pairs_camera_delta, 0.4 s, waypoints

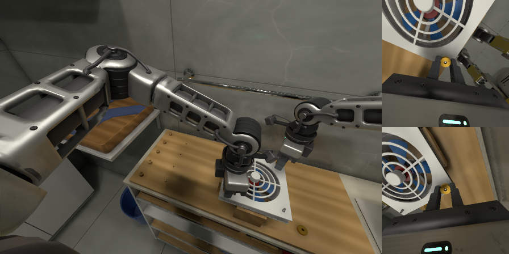R 302 123 492, 0 77 63, 63 -49 60, 23. L 106 179 424, 0 77 64, -10 63 -77, 23. Base. Camera 1326, 0 -77 -63

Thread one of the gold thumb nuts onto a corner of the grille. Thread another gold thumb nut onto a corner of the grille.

R: grip=+10 | L: position x=+1 y=+2 z=+0 grip=+10 | base forward=+0 left=+0 turn_left=+0.0
